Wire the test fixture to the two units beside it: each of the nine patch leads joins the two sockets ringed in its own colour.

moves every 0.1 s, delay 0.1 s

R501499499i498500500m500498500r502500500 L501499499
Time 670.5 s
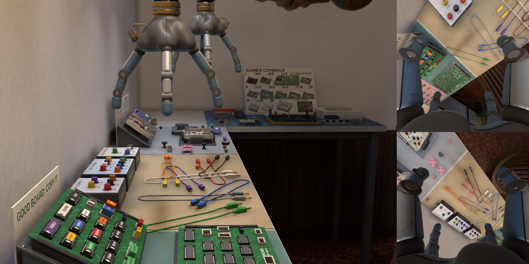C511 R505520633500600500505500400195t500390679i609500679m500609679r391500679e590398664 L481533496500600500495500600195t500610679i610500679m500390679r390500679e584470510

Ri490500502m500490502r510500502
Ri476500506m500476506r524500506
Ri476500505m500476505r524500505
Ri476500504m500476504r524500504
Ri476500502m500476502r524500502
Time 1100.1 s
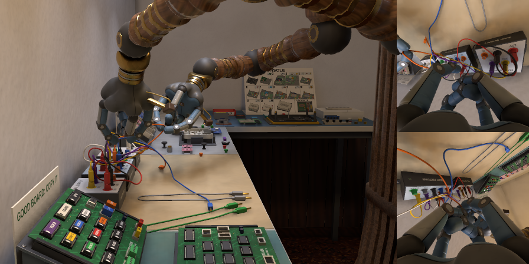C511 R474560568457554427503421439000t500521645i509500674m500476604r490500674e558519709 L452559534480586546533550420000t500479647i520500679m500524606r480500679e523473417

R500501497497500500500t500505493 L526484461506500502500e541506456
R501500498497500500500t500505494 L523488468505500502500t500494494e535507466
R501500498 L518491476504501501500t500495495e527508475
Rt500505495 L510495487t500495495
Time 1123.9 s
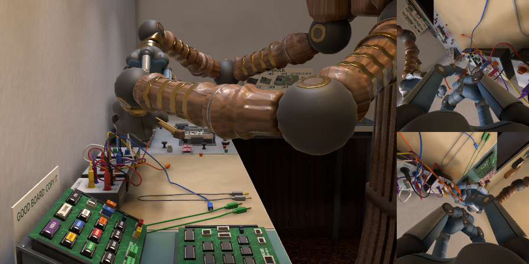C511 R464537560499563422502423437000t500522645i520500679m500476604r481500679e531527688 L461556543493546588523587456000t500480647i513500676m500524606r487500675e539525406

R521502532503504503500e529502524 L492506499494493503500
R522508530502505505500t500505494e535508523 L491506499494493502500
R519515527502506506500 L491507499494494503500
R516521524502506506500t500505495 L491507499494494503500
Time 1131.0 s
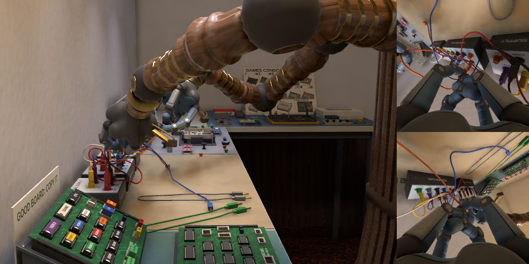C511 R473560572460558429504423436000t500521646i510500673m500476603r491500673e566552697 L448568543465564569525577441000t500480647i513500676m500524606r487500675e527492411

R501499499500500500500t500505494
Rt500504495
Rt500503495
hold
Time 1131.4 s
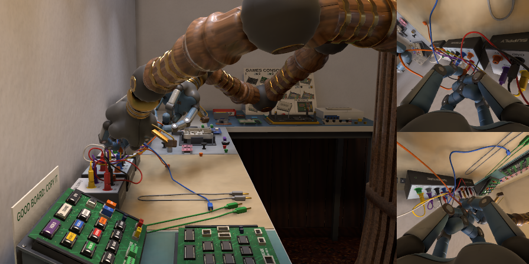C511 R473560571460558429504423436000t500522646i510500673m500477604r491500673e566552697 L447568543465564569525577441000t500480648i513500676m500525606r487500675e527492411

R502498500t500504495 L501501500
R502495499t500504494 L501504501
R502492499500499499500 L501506502
R502492499 L500507502
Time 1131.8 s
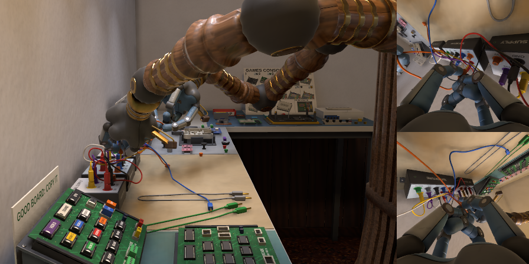C511 R473558571461558429504423436000t500521645i510500673m500476603r491500673e565551697 L447570544466564569524577441000t500480647i513500676m500524606r487500675e526494411

R501492499500499499500t500505494 L500508502
R502492498500498499500t500505495 L500508502
R502493499t500505495 L500507502
R502495499 L501507502
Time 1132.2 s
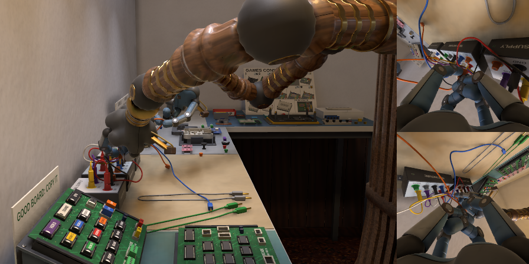C511 R473556571463559428504423436000t500522646i510500673m500476604r491500673e562549697 L447573545466564569524577441000t500480647i513500676m500524606r487500675e525497412

R502497500500500500500t500504495 L501505501
R501498500t500503495
hold
Rt500504495
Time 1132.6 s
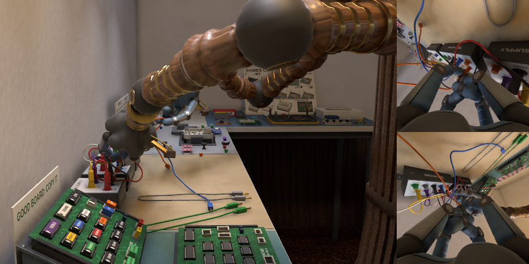C511 R473555571463559428504423436000t500521645i510500673m500476604r491500673e562549697 L447575545466564569525577441000t500480648i513500676m500525606r487500675e525498413

Rt500504494
hold
R502498500
R502496500t500505494e497494502 L502500500
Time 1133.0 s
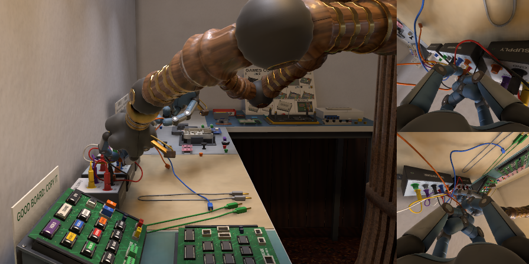C511 R473555571463559428504423436000t500521645i510500673m500476603r491500673e562549698 L447575545465564569525577441000t500480647i513500676m500524606r487500675e525498413

R502494500t500505495e496493502
R502493499t500505495 L501500500
R502495499 L500500502
Rt500504495 L499500504
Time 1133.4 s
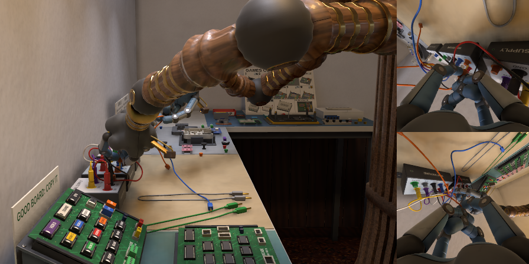C511 R473553571463559428504424436000t500522646i509499673m500477604r491499673e561546698 L446575546465564569525577441000t500480648i513500676m500525606r487500675e525498413

R501498500t500503495 L498499505e494500507
L498499506e493499508
R502499500t500504495 L499499506
Rt500504494 L499499505
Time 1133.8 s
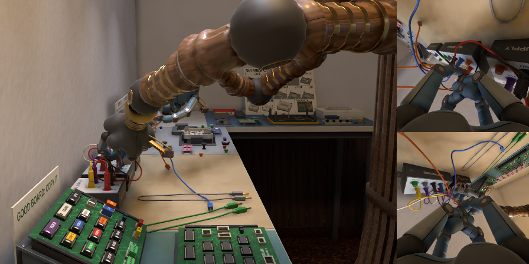C511 R473553571463559428504423436000t500521645i509499673m500476604r491499673e561546698 L445575548466564569525577441000t500480647i513500676m500524607r487500675e523498415

L499498504
Rt500505494 L500499504
Rt500505494 L500499503
Rt500505495 L500499502
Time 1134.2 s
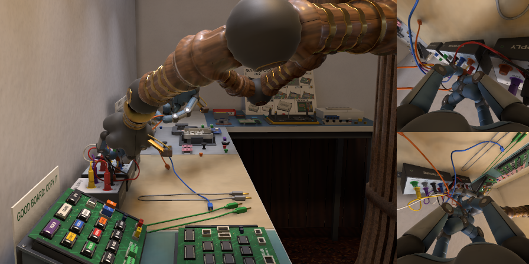C511 R473553571463559428504423436000t500521646i510499673m500476603r491499673e561546698 L444575550466564569525577441000t500480648i513500676m500524606r488500675e521498417

Rt500505495
Rt500505494
Rt500504495
Rt500503496
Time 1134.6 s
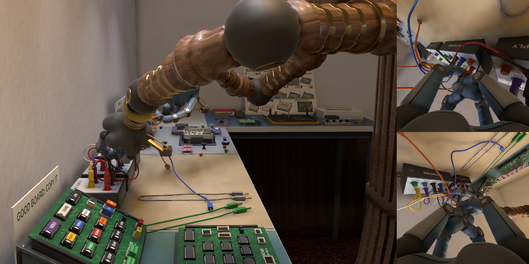C511 R473553571463559428504423436000t500522646i510499673m500477604r491499673e561546698 L444575550465564569525577441000t500480648i513500676m500525606r488500675e521498417

Rt500503496
Rt500504495
L502500500
Rt500504494 L502502500
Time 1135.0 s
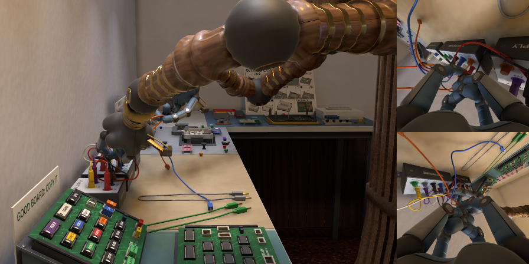C511 R473553571463559428504423436000t500522646i510499673m500476604r491499673e561546698 L444575550465564569525577441000t500480647i513500676m500524606r488500675e521498417

L501503500
Rt500505494 L501502500
L501502500
Rt500505494 L501503500
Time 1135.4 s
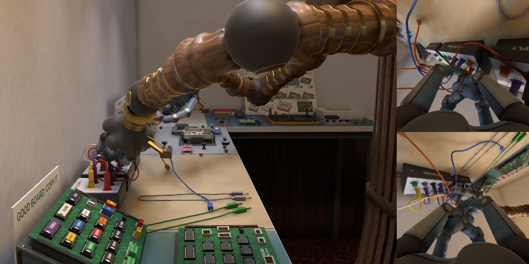C511 R473553571463559428504423436000t500522646i509499673m500477604r491499673e561546698 L444576550465564569525577441000t500480648i513500676m500525606r488500675e521499417

Rt500504495 L501503500
Rt500503496
Rt500503495
hold
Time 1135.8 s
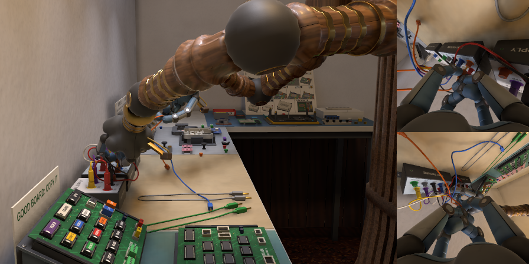C511 R473553571463559428504423436000t500521646i509499673m500477604r491499673e561546698 L444577550465564569524577441000t500480647i513499676m500524607r488499674e521500417

Rt500504494
L501502500
Rt500505494 L501505500
L500508500
